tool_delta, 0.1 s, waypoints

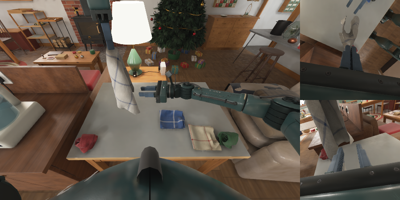R -37 354 413, -97 15 17, 17 -1 99, 32. L -128 126 377, 0 100 0, 27 0 -96, 2. Base. Head 0 45. Camera 1319, 0 71 71, 100 0 0

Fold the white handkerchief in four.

R501499532502500500500 L500500500500500498501 B501500500 E500501
